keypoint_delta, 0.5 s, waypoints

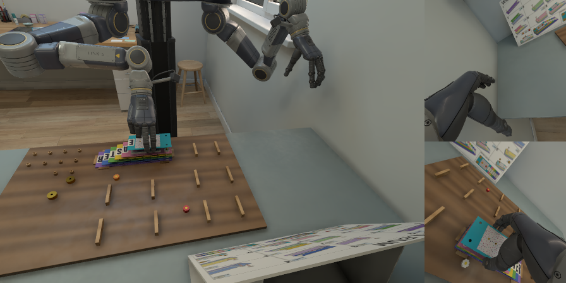R -161 434 541, -3 100 -1, 23 -1 -97, 69, tips 15 5 124, 24 90 125, 6 89 125, -10 41 61, -22 40 55. L 332 279 746, 3 100 -3, -56 4 83, 96, tips 15 12 123, 21 -106 124, 4 -106 125, -13 -107 122, -28 -104 102. Base. Camera 1311, 5 62 79, 100 -8 0

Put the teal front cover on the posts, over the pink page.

R500505498504500486497500515t500505500i500498500m500497500r500499501l500500500 L500500501500499499500499499t500500500 B500500500
